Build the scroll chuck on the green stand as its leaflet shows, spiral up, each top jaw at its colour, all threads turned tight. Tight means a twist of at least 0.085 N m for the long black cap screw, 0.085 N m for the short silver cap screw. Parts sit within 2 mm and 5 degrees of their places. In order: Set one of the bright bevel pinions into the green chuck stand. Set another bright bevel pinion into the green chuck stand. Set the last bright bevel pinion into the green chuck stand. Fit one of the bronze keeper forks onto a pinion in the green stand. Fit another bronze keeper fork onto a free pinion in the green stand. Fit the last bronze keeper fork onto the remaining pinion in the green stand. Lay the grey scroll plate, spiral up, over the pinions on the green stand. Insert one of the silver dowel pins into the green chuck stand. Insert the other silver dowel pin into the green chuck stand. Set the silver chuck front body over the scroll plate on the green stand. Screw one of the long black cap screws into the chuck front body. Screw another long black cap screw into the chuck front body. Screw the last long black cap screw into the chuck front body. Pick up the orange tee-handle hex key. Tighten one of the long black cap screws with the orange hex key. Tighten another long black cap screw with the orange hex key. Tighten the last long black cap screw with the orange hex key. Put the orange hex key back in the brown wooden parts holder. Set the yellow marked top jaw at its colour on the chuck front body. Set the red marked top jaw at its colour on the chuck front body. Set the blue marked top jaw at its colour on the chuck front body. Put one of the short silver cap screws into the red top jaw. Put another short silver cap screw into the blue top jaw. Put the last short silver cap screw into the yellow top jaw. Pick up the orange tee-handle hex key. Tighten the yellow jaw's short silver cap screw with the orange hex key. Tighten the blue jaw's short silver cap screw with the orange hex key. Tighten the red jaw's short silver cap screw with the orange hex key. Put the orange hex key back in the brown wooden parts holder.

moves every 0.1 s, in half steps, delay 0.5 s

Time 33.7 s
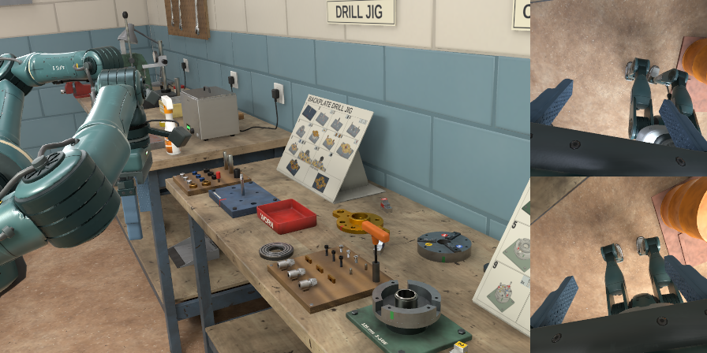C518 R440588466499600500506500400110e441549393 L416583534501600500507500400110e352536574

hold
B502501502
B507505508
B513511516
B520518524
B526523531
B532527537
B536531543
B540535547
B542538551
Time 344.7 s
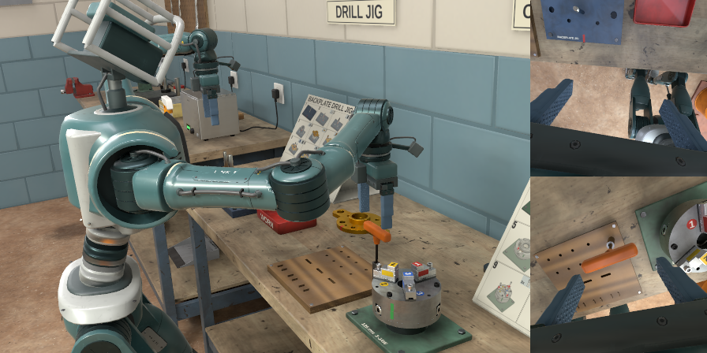C518 R546620526499600499535500406101e506577465 L455583640501600500525500403110e385536667

hold
hold
R500506500
R502514499503502500500
R500524497
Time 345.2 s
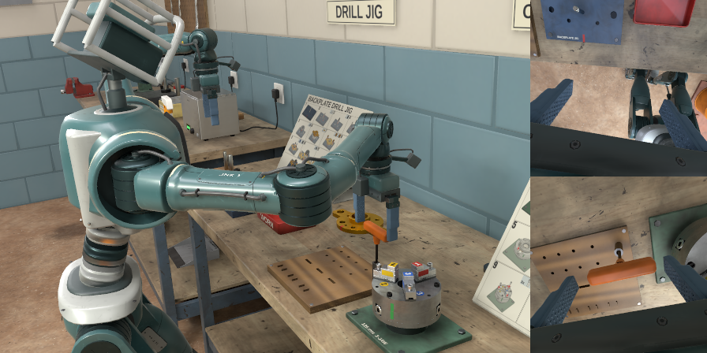C518 R546626527499600499539500408108e506579465 L455583640501600500525500403110e385536667

R500528497503502500500
R500524500
R500516500
hold
hold
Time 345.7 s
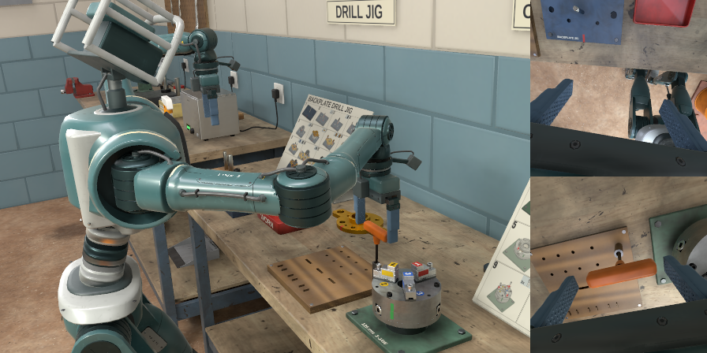C518 R547628527499600500538501407108e506581464 L455583640501600500525500403110e385536667

hold
R500500500500500500460
R500500500500500500460
R500500500500500500460
R500500500500500500460
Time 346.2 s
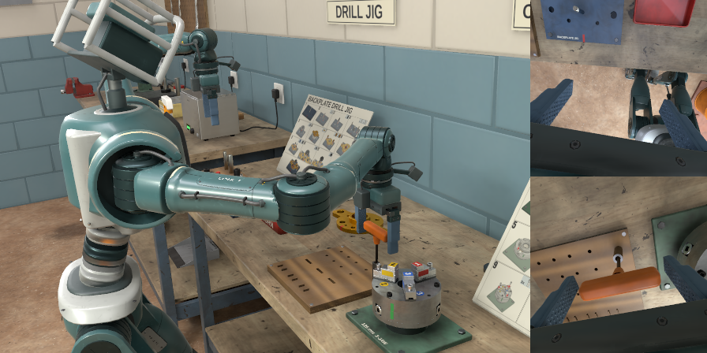C518 R547633526499600501538502407108e506582463 L455583640501600500525500403110e385536667

R500500500500500500460
R500500500500500500490
R500500500500500500490
R500500500500500500490
hold
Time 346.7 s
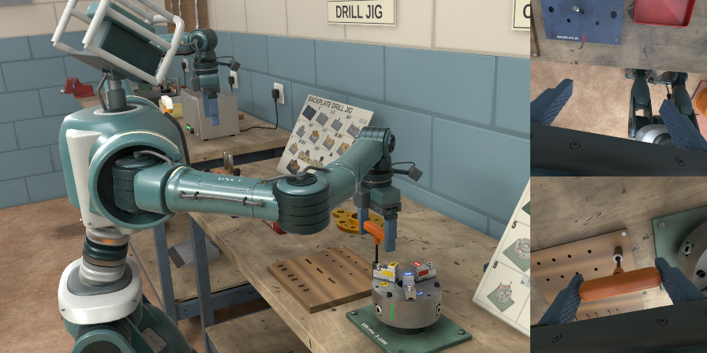C518 R547633526499600501538502407084e506582463 L455583640501600500525500403110e385536667

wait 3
R500490500
R500476500
R500454500
R499436498500502500500
R497416492500506500500
R495404479498514501500
R491412450498532501500
R488428420500550500500e468456444
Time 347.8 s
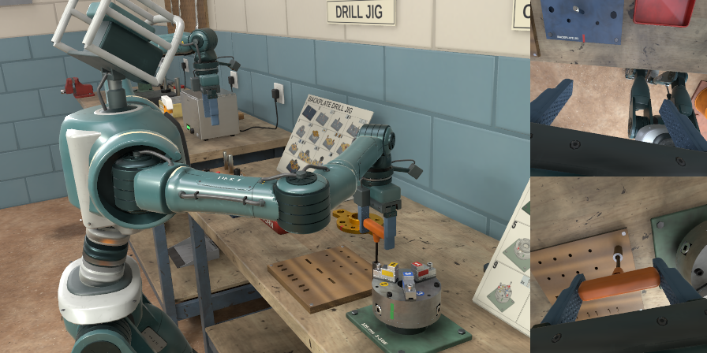C518 R547630526499600501537502407083e506580463 L455583640501600500525500403110e385536667

R485440403500562500500e456458431
R483442404500562500500e456464438
R485454413498558501500e457474447
R487468423497550500500e460480454
R492500444498536501500
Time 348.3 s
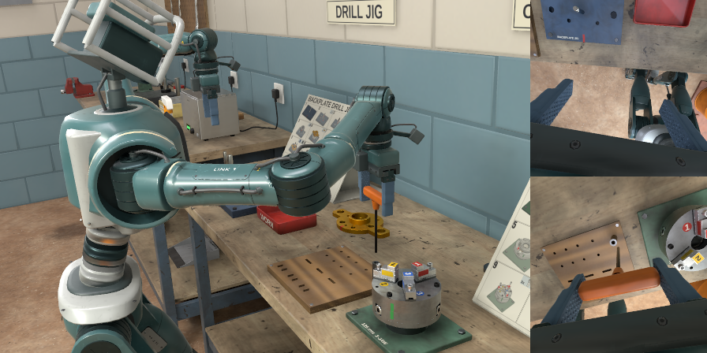C518 R545608519499600501522501402083e503571458 L455583640501600500525500403110e385536667

R496524466500520500500
R498530487500508500500
R500522497
R501510502
hold
